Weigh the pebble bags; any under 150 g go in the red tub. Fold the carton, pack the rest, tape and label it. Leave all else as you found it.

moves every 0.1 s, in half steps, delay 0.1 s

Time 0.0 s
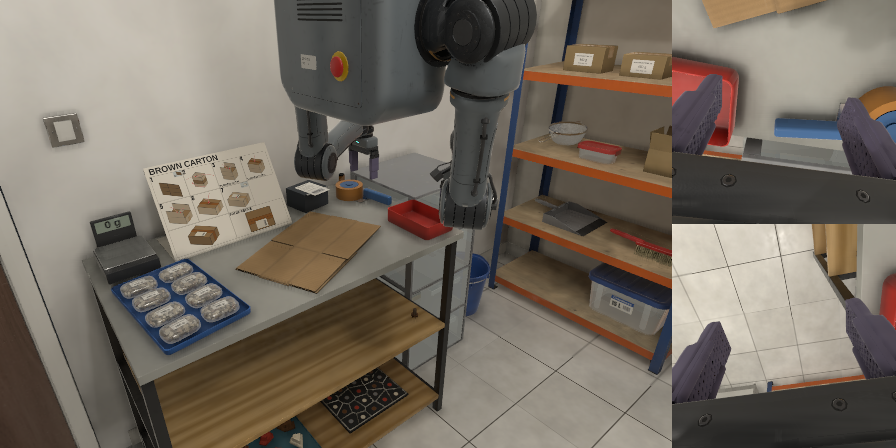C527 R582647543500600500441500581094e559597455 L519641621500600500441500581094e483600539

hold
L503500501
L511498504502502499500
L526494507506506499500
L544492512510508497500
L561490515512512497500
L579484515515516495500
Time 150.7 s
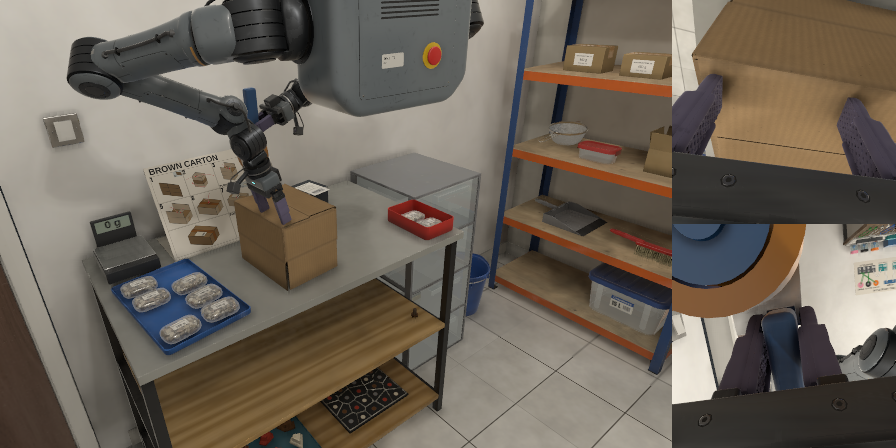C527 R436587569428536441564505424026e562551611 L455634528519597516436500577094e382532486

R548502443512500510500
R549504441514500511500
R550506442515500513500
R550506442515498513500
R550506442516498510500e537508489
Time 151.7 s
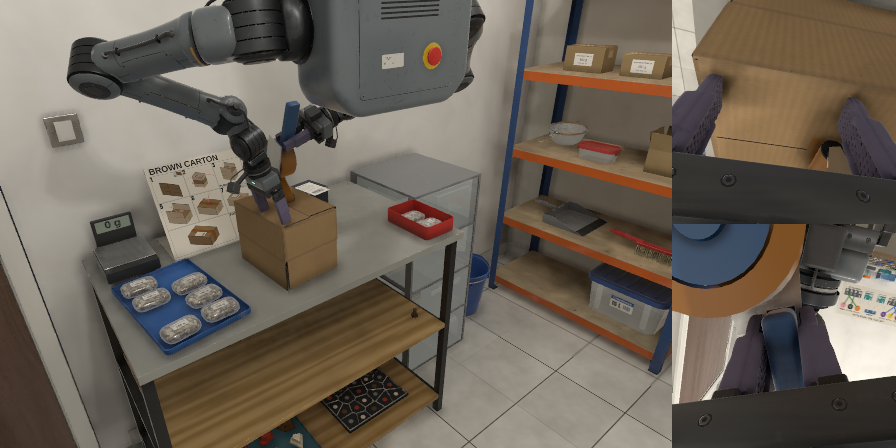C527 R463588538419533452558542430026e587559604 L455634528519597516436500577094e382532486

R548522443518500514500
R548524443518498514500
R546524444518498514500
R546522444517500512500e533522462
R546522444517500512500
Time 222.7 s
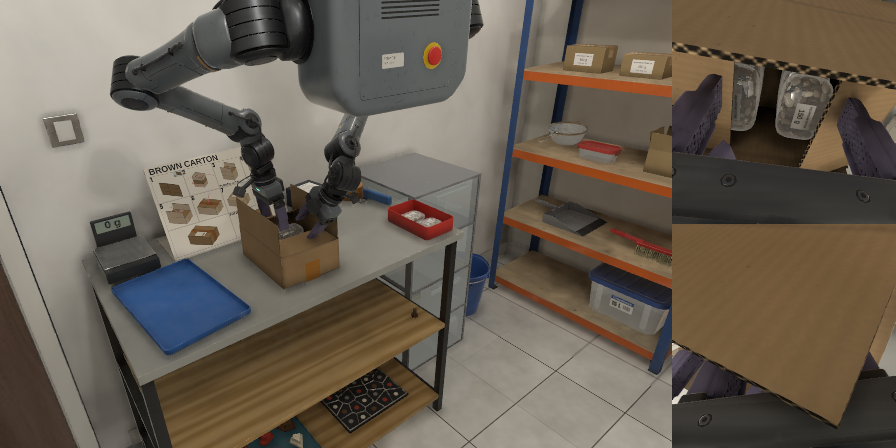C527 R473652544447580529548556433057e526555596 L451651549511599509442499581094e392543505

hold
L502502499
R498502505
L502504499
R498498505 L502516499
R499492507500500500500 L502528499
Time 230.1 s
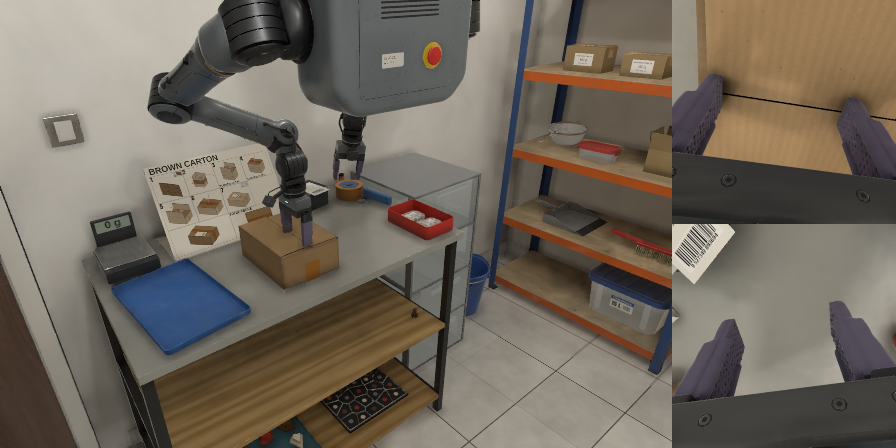C527 R506648633485598515596511525070e572530617 L467657539500600500441500581094e405553517

R562536601520452499500e543528488
R562536601520452499500e531528490
R559534594520456499500e518528491
R534520557513472500500e510520493
R511506517
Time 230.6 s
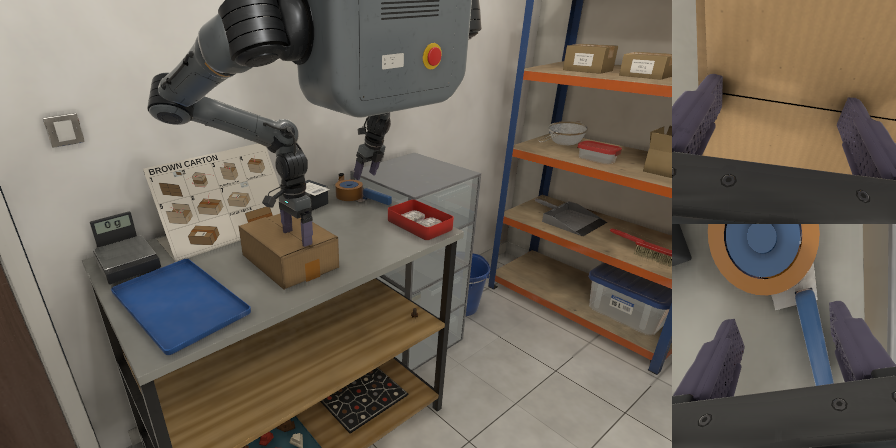C527 R524658661478594524575501566070e582537615 L467657539500600500441500581094e405554517

hold
hold
hold
hold
R500540500500500500484
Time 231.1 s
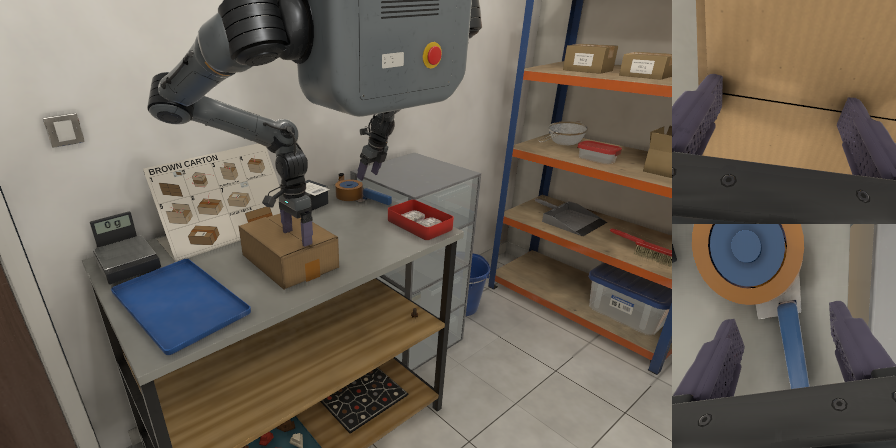C527 R525658664476594525573500569070e583538614 L467657539500600500441500581094e405553517

R500576500
R500580496
R500564500500498500500
R500556500
R499548498
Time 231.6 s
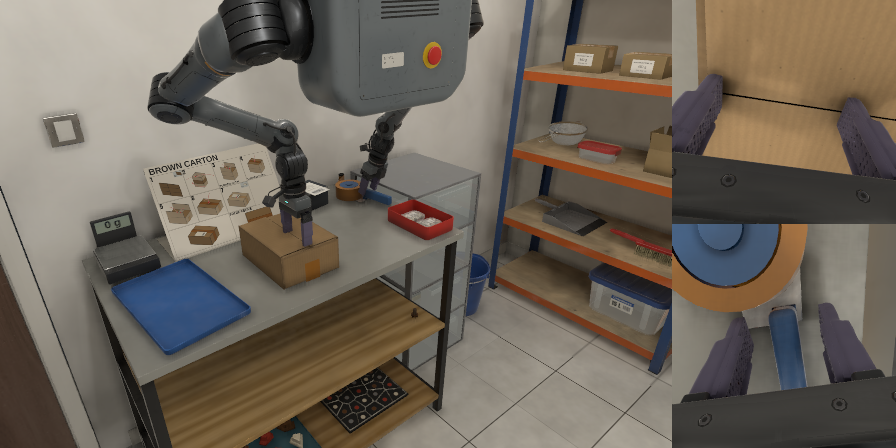C527 R525676664476594524572500570054e574550611 L467657539500600500441500581094e405553517

R501530497
hold
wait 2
R500500500500500500460
R500500500500500500460
R500500500500500500460
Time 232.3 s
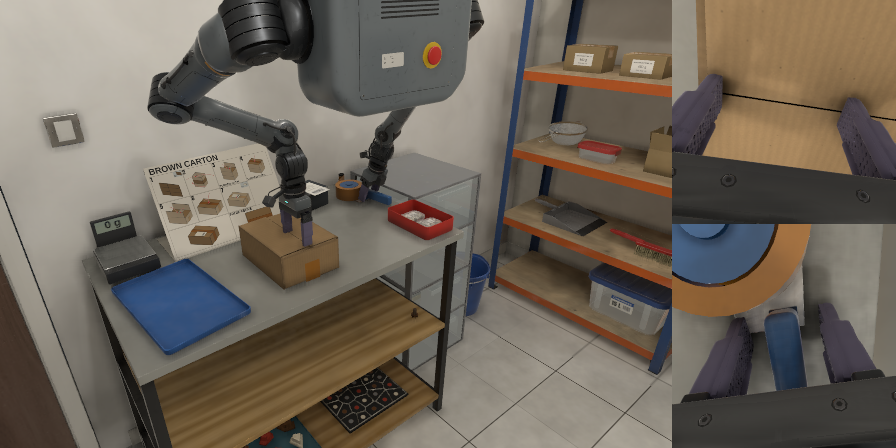C527 R525681664476594525572500570054e570556609 L467657539500600500441500581094e405553517

hold
R502500499500500500460
R502500499500500500470
hold
hold
R502496499497500499500
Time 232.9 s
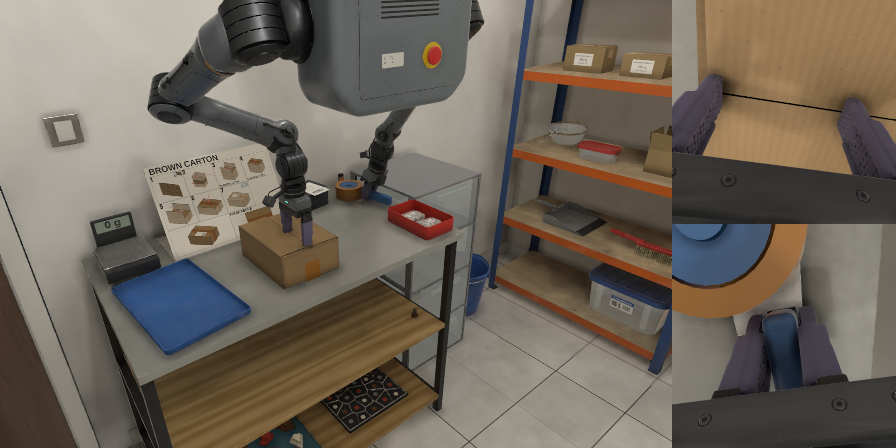C527 R525681664476594525572500569026e570556609 L467657539500600500441500581094e405553517

R507472492482502495500
R515446481466502494500
R531434467459506498500
R543432450458512505500
R552434437456516510500
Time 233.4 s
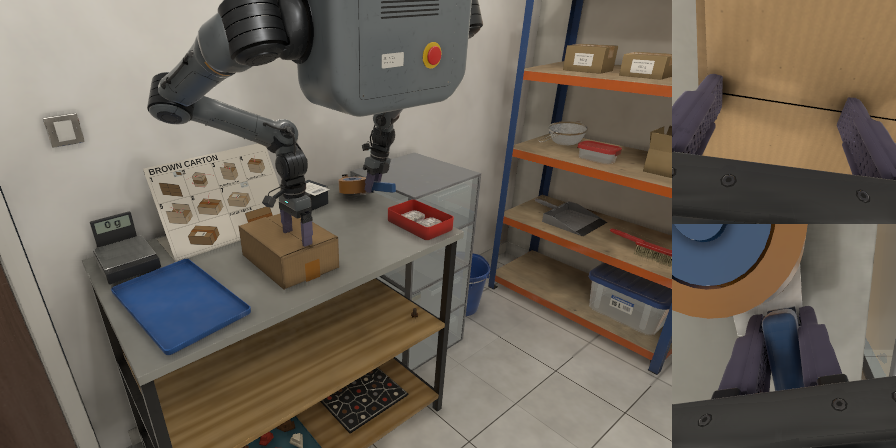C527 R530670657479598501574515565026e572548612 L467657539500600500441500581094e405553517

R553432430453518514500
R539422425454522516500
R519406429455524517500
R498398432455526517500
R482396435459528516500e566462484
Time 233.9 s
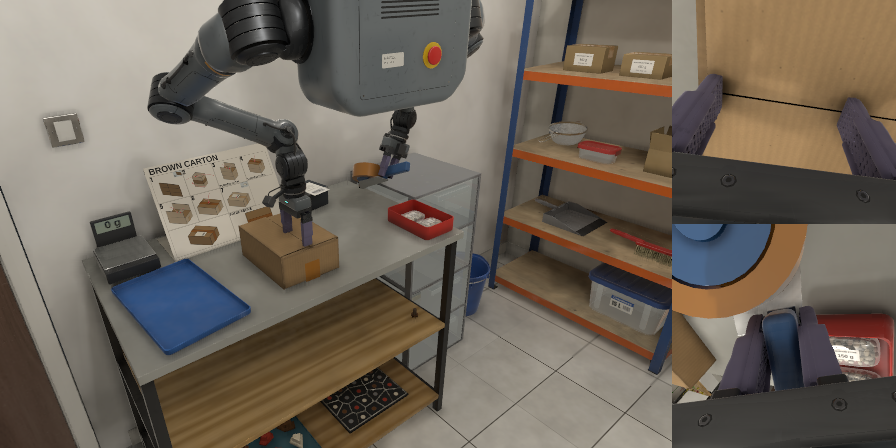C527 R540648638464587466580547536026e592536612 L467657539500600500441500581094e405553517

R458408436467528514500e560472482
R438424437472528511500e551488477
R416440436478530509500e538498482
R404450440485530505500e526504485
R398454441487530504500e515508490
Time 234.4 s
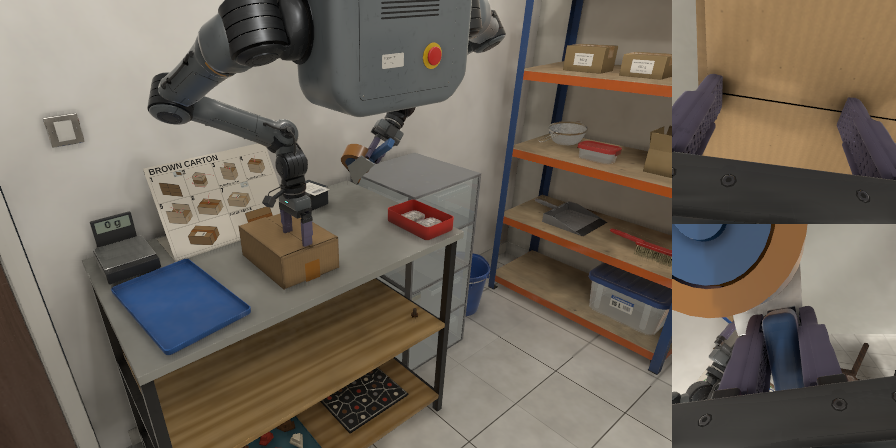C527 R523628620446572457581559498026e607531608 L467657539500600500441500581094e405553517

R396456441487532504500e506510495
R396456441487530504500e496512500
R398458441487530504500
R396460446485528505500
R397464448479526503500
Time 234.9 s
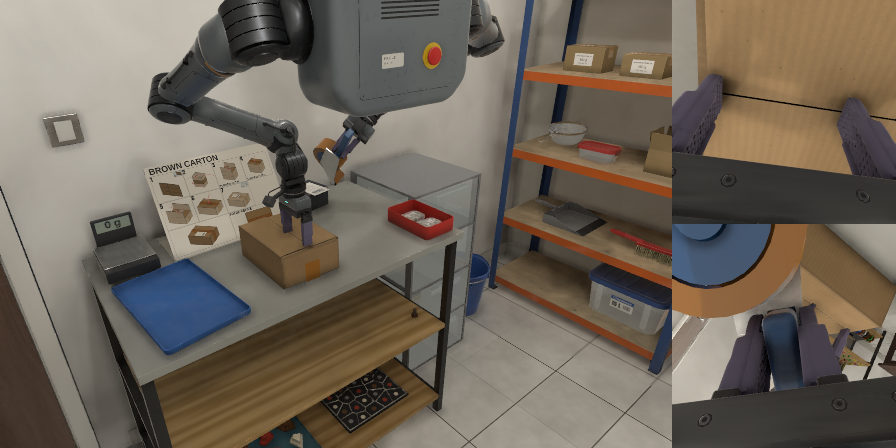C527 R495617603434566465575557466026e606534607 L467657539500600500441500581094e405553517

R392470452475524503500
R388476457470522501500e431532518
R385482465461520501500
R382488473455516504500
R386500475454512502500
